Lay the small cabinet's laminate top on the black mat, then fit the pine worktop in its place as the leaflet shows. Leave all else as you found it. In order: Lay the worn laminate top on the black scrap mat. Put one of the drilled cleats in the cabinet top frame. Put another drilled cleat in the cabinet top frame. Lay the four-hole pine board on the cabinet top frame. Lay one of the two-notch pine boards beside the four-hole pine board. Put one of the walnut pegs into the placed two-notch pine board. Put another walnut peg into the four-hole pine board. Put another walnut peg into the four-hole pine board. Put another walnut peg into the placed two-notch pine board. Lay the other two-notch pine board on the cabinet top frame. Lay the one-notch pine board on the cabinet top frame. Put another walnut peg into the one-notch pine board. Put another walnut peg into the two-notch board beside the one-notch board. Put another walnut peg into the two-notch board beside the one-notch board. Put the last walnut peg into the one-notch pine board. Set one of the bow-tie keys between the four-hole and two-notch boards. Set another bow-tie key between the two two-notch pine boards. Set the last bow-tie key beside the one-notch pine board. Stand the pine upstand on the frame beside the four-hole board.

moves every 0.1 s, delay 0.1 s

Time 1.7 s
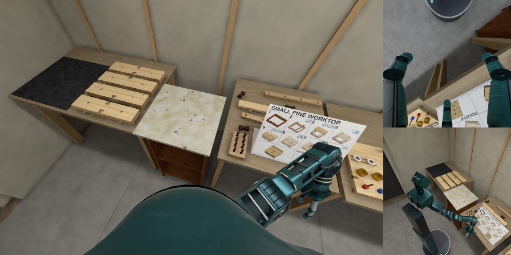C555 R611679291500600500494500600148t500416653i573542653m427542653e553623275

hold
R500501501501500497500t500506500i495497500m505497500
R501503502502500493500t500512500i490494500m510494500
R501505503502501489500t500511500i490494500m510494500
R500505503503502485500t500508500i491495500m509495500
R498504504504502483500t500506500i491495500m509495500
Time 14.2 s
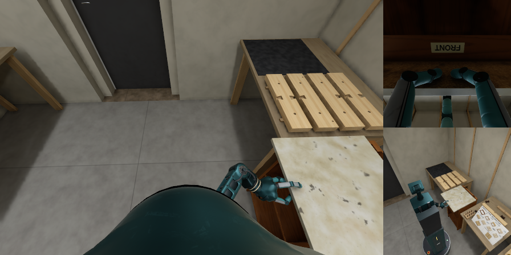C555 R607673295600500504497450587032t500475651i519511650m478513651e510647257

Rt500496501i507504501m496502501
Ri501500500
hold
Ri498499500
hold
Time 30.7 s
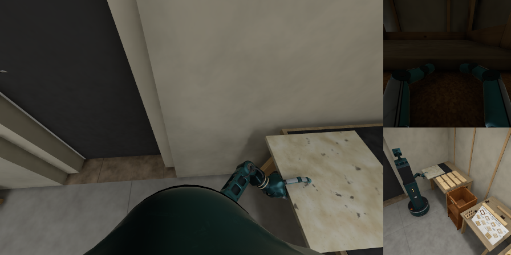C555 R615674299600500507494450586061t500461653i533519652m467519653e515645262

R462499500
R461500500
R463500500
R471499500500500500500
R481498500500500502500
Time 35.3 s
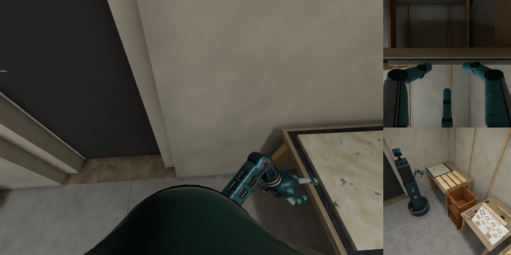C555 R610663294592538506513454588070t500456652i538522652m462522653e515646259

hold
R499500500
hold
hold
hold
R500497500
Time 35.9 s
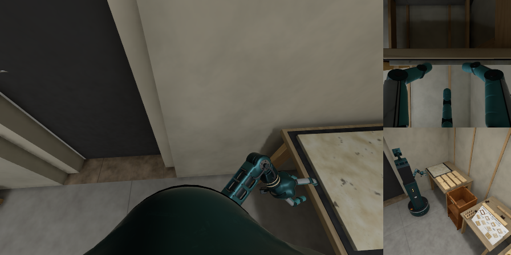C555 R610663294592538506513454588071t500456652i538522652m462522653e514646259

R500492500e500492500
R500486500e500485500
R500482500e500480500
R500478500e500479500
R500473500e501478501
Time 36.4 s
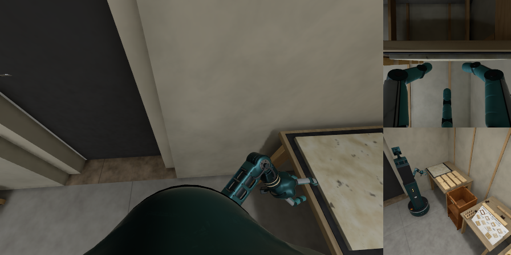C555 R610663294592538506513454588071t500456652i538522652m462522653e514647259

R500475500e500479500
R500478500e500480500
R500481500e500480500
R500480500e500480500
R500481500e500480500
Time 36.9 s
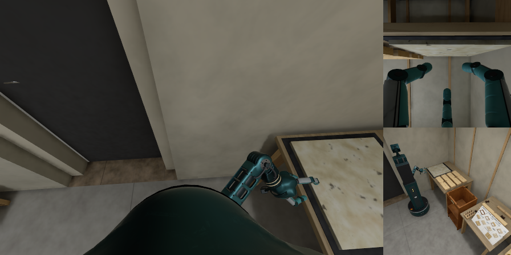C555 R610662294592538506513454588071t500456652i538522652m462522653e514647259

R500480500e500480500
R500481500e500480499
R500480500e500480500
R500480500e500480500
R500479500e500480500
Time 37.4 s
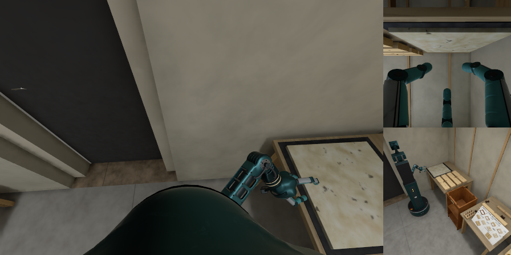C555 R610662294592538506513454588071t500456652i538522652m462522653e514647259

R500480500e500480500
R500481500e499480499
R500480500e499480499
R500480500e500480500
R500480500e500480500
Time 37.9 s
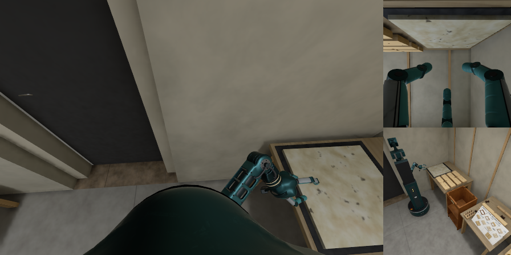C555 R610662294592538506513453588071t500456652i538522652m462522653e514647259

R500482500e499480499
R500486500e499480499
R500491500e499486499
hold
hold
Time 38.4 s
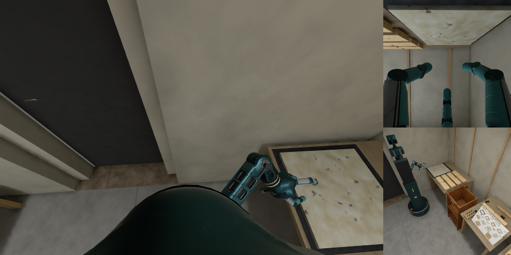C555 R610664294592538506513454588071t500456652i538522652m462522653e514646259

hold
hold
hold
B497500500
B493500501
B488500502
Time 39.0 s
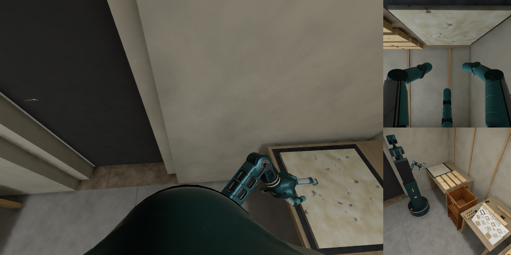C555 R610664294592538506513454588071t500456652i538522652m462522653e514646258

B484500503
B479500503
B475500504
B471500505
B466500506
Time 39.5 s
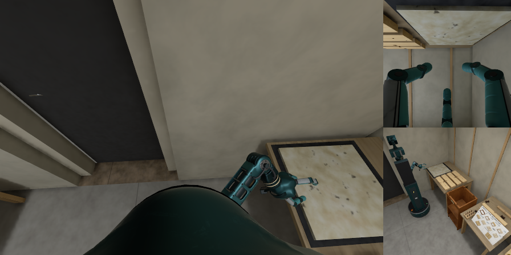C555 R610663294592538506513454588071t500456652i538522652m462522653e514646258

B462500506
B458500507
B455500507
B451500508
B447499509
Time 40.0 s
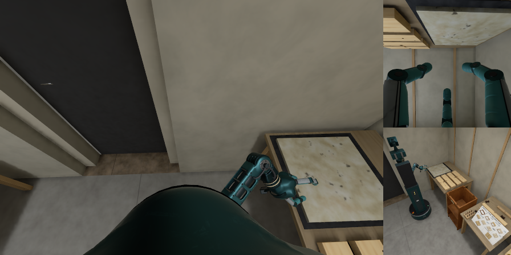C555 R610663294592538506513454588071t500456652i538522652m462522653e514646259

B444499509
B441500508
B438500508
B436499511
B434499511
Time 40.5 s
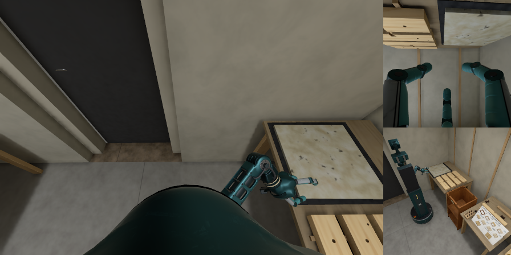C555 R610663294592538506513454588071t500456652i538522652m462522653e514646258

B432499510
B430499510
B428499510
B427499510
B426499511
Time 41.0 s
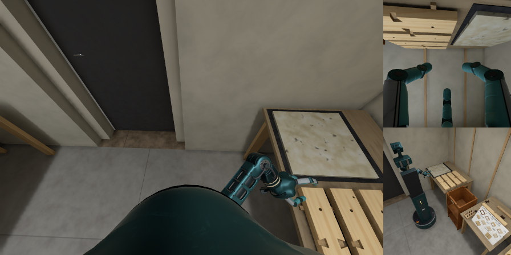C555 R610663294592538506513454588071t500456652i538522652m462522653e514646258

B426499511
B425499511
B425499511
B425499511
B426499511
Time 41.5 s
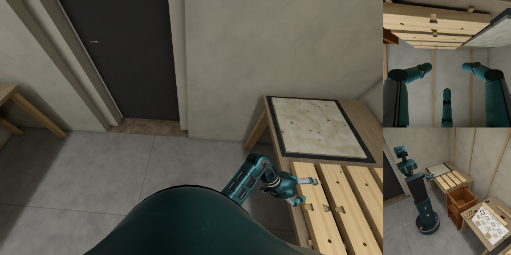C555 R610663294592538506513454588071t500456652i538522652m462522653e514646259

B427499511
B428499510
B429499510
B431500510
B433500510
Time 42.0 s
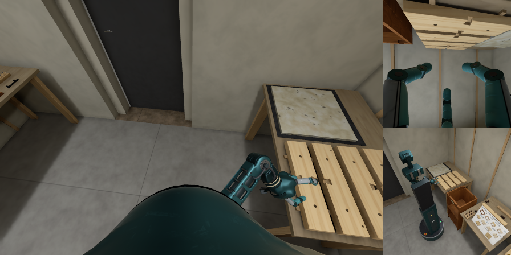C555 R610663294592538506513453588071t500456652i538522652m462522653e514646259

B435499511
B437499511
B440500508
B444500508
B446499509
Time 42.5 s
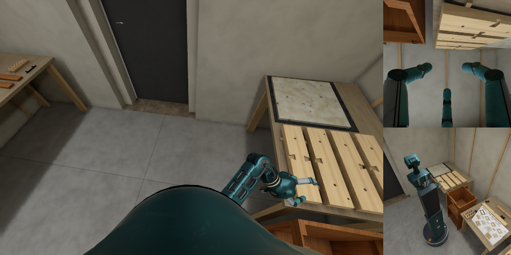C555 R610663294592538506513453588071t500456652i538522652m462522653e514646259

B449499509
B453500506
B457500505
B461500506
B465500506
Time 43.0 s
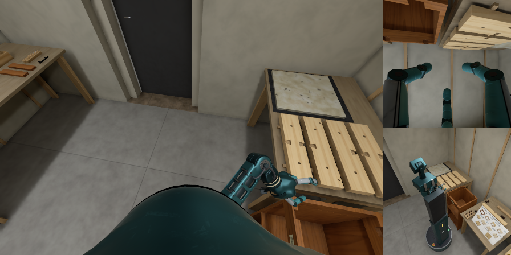C555 R610663294592538506513453588071t500456652i538522652m462522653e514646259

B469500505
B473500505
B477500504
B482500503
B487500503
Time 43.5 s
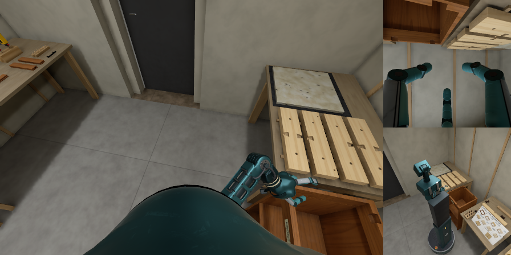C555 R610663294592538506513453588071t500456652i538522652m462522653e514646259

B491500502
hold
B497500498
B492500491
B484500482
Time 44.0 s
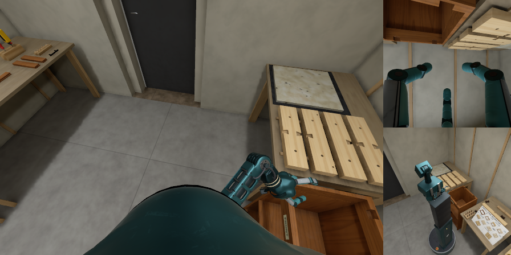C555 R610663294592538506513454588071t500456652i538522652m462522653e514646259

B476500472
B468501464
R501499495 B461501455
B455502449
B450503443
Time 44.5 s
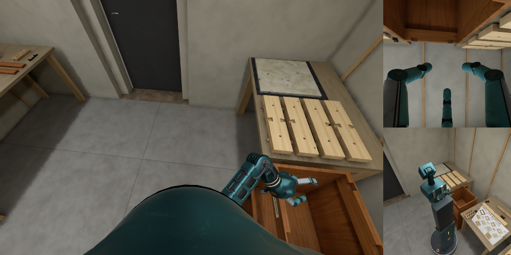C555 R610663294592538506513454588071t500456652i538522652m462522653e514646258

B445503438
B440504434
B436504429
R500499497 B433505426
B430505424
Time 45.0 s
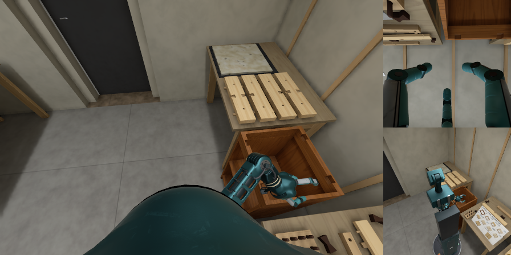C555 R610664293592538506513454588071t500456652i538522652m462522653e514646258

B429505423
B429505423
B430505422
B431505424
B433505426
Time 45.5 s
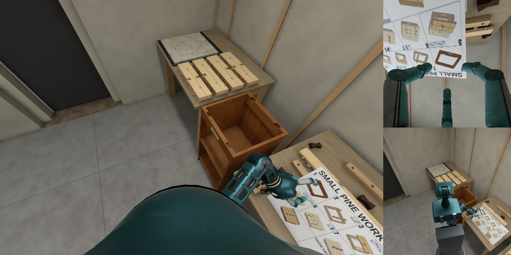C555 R610664294592538506513454588071t500456652i538522652m462522653e514646259

B436505430
B440504435
B445504441
B450503445
R498500502 B456503452
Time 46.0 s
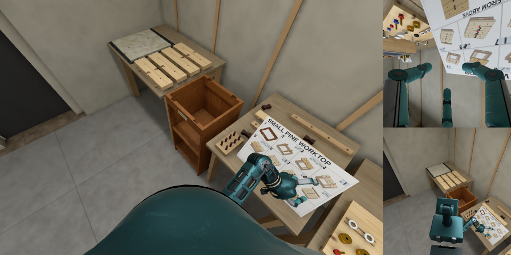C555 R610663294592538507513453588071t500456652i538522652m462522653e514646259

B462502459
B469502467
R499500503 B476501475
B484501484
B491501491
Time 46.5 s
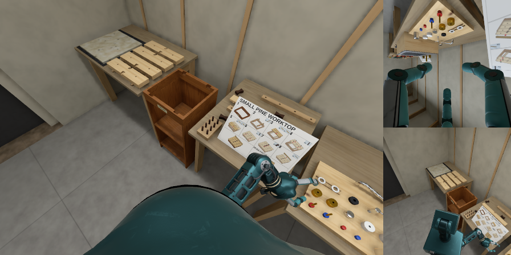C555 R610663294592538507513453587071t500456652i538522652m462522653e514646260

R499500503 B500501494
B510501488
B520500475
B530500461
R501501502 B539499451
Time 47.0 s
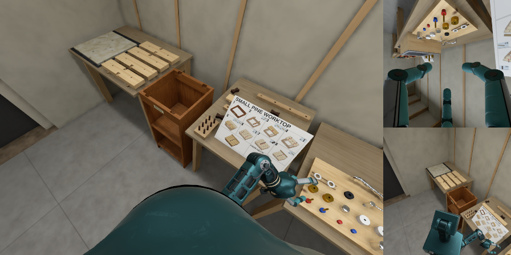C555 R610663294592538507513453587071t500456652i538522652m462522653e514646260

B547498441
B554497434
R501501501 B560496429
B564495425
B566495422
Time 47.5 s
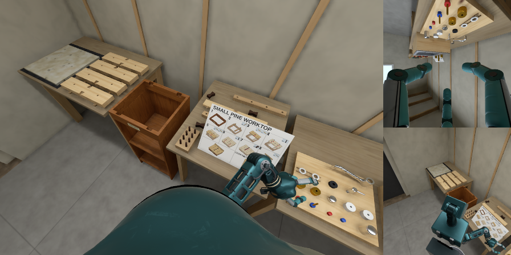C555 R610663294592538506513453588071t500456652i538522652m462522653e514646259

B567494423
B567494423
B565494428
B561495434
B556496441
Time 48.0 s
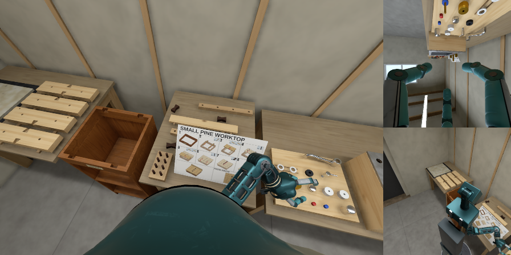C555 R610663293592538506513454588071t500456652i538522652m462522653e514646258

B549496448
B541497456
B531497468
R500499498 B521498480
B511498491
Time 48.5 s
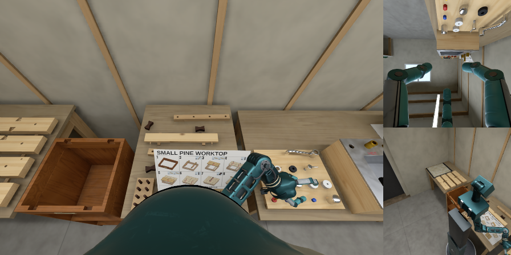C555 R610664293592538506513454588071t500456652i538522652m462522653e514646257

R499499498
hold
hold
hold
hold
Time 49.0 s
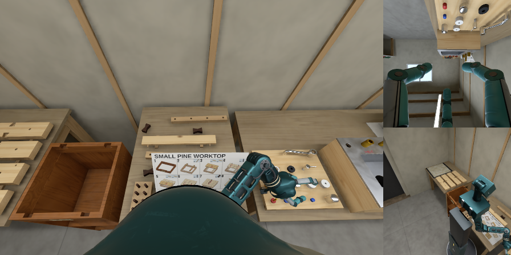C555 R610663294592538506513453588071t500456652i538522652m462522653e514646259

hold
hold
hold
R502502511500502502500 B500500500
R505505526500503505500
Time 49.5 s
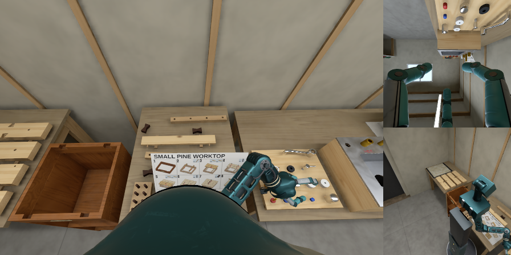C555 R610663294592538506513454588071t500456652i538522652m462522653e514646259

R507509540500504507500
R507511549500505509500
R504511552499506511500
R498510551499505512500
R489509549499504513500
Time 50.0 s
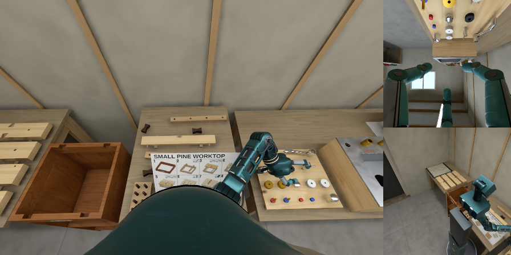C555 R612669315587550498527457586071t500456652i538522652m462522653e527636279

R480508546499502513500
R472508542499501513500
R466509538499500514500
R461508533499498513500
R457509528499497512500
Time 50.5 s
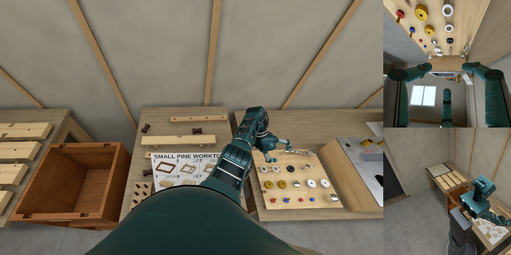C555 R600674339573568493540467586071t500456652i538522652m462522653e533616302

R455511523499497511500
R454511520499497510500
R452512516498497509500
R451512514499496509500
R451513513499496509500
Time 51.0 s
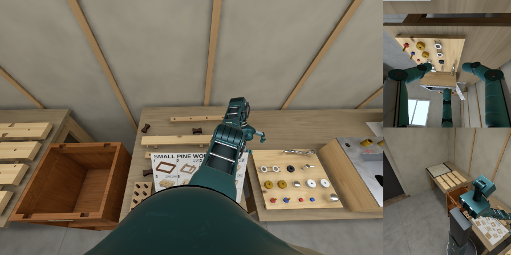C555 R575680352559581494540477588071t500456652i538522652m462522653e526606313

R451513510499496508500
R451511509499496507500
R450513508500495508500
R450512508500495508500
R450512505500495508500
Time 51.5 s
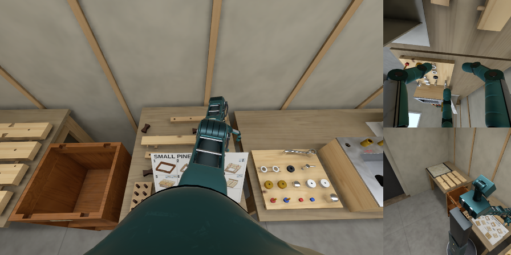C555 R547687358547588498536483592071t500456652i538522652m462522653e514606316

R449510505500495508500
R449510503499494508500
R449508502499494508500
R449508500499494509500
R449507499499494509500
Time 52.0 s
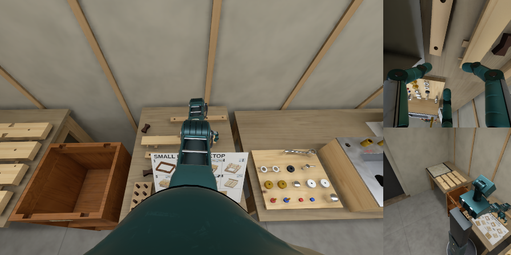C555 R519693360534594501528489595071t500456652i538522652m462522653e502606318

R449507497499493510500
R449506494498492511500e481508494
R451507491498491512500e483508495
R459508490498491512500e487503498
R469509489497492512500e492498500
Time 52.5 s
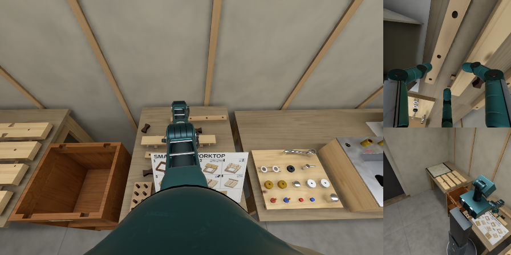C555 R490697357515599502516496599071t500456652i538522652m462522653e491609316

R482509492498494509500e497499499
R492507495500495506500
R497505497500497504500e502504497
R499503498e502501499
Re501500500
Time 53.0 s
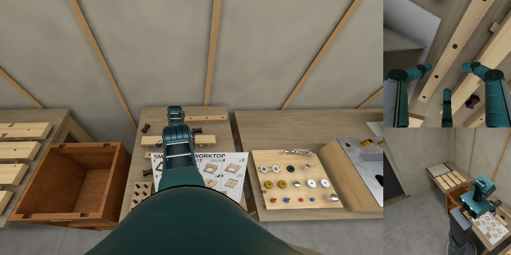C555 R480701353501600500505500600071t500456652i538522652m462522653e489610315

hold
hold
R500502500
R500509500e501508500
R500517500e501518500
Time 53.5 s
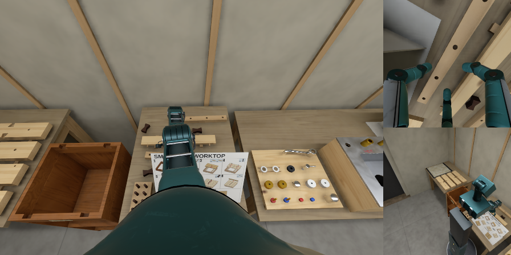C555 R480702353500600500505500600071t500456652i538522652m462522653e489609315

R500524501e501522500
R500526502e500521501
R500526501e501522500
R500523501e501522500
R500517500e501523499
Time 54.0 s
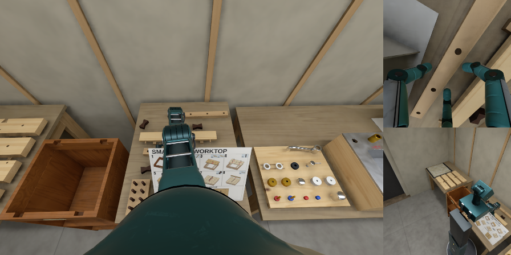C555 R480702353500600501505499600071t500456652i538522652m462522653e489608315

R500508501e501514499
Re501504500
hold
hold
R500501499
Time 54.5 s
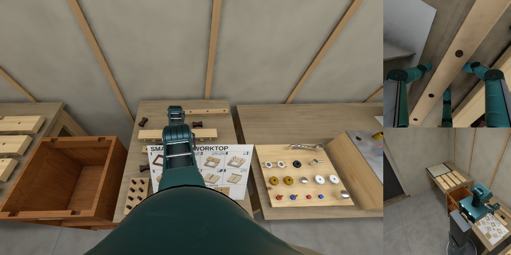C555 R480701353500600500505500600071t500456652i538522652m462522653e489609315

Rt500501500i499499500m502499500
Rt500507500i494496500m506496500
Rt500512500i490494500m510494500
Rt500506500i496498500m504498500
Rt500508498i489493497m512493497
Rt500517494i478487490m523487490
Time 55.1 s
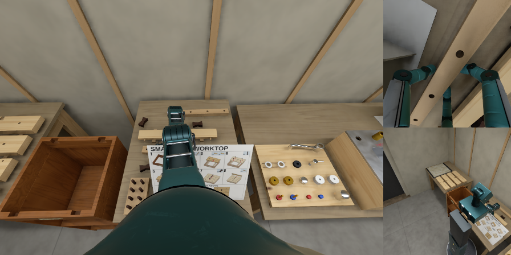C555 R480701353501600500505500600054t500465652i531518653m469518653e489609315

Rt500526489i469482483m532482483
Rt500527489i475486487m525486487
Rt500528489i483489491m517489491
Ri481489490m519489489
hold
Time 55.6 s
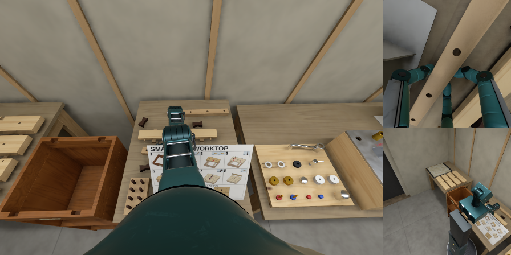C555 R480701353500600500505500600037t500462652i519511648m481511649e489609315

hold
R500495503
R499488506t500528490i484491491m516491491e500500499
R498479512t500528490i486492492m514492492
R498472515t500527491
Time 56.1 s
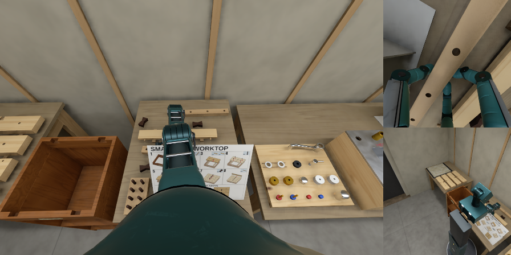C555 R480699355500600500505500600035t500461652i517510648m483510648e489609315

R497470516500500501500e500487506
R497475514501502501500i487493492m513492492e500492504
R491481515503506501500t500526491m513493493e498490505
R483484517505511501500e496491504
R471487517506515503500i488493493m512493493e491496502
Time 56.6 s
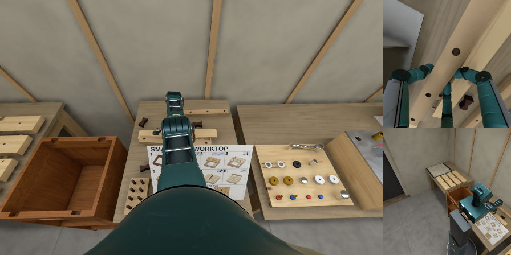C555 R477686363499600502509498600035t500461653i517510648m483510648e488603319

R460486517506517504500e487497500
R452486513505516505500e484501495
R448487508505515506500e482506494
R447489503504515506500e481509490
R447489499503515506500
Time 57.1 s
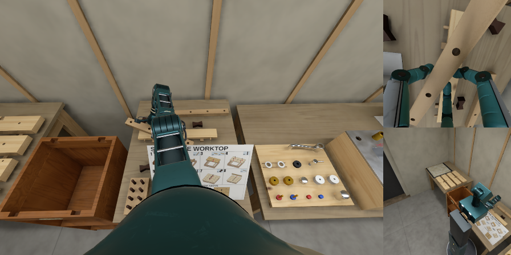C555 R455678371494599513538490592035t500461653i517510648m483510648e481602317

R447488495502515506500
R447489491502515506500
R449489485500516505500
R452490479498518504500
R456490474497518504500
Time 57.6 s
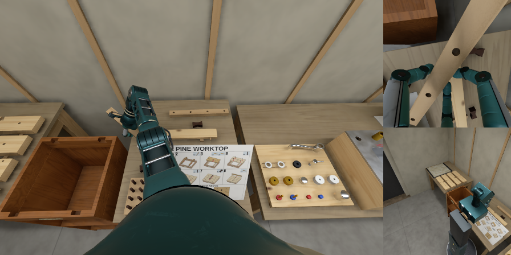C555 R426672367490598518564492576035t500461653i517510648m483510648e470609310

R460490469496518504500
R463490467495518503500
R465491465494518503500
R467491464494518504500
R469491462493518504500
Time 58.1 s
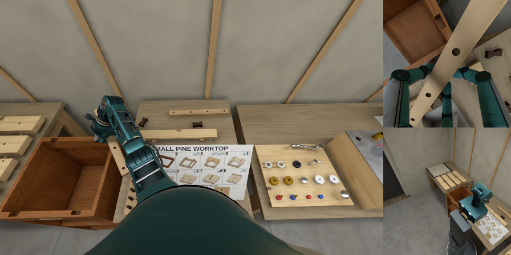C555 R404667350490599514587502550035t500461653i517510648m483510648e462619297

R469491461493517503500
R470491462494517503500
R472491463494517504500
R474492465494516504500
R480494473496512503500
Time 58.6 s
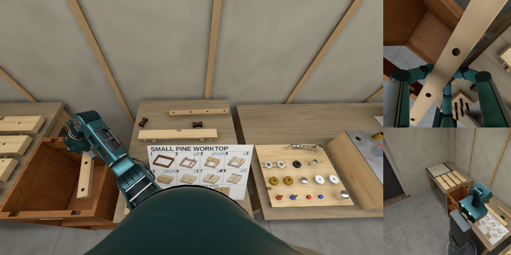C555 R387663329487599506598512518035t500461653i517510648m483510648e458625285

R487496482497508502500
R493497490498505501500
R497498495499502501500
R499499498
hold
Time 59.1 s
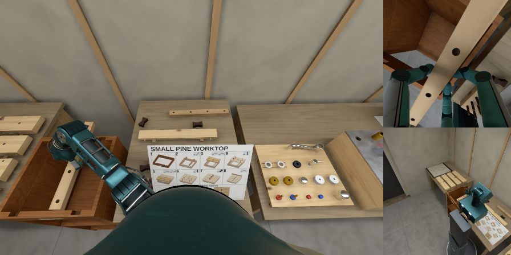C555 R380661320484599502599516503035t500461653i517510648m483510648e456627280

hold
hold
R500503500e500503500
R500510500e500511500
R501518500e500518500
R501524500e501521499
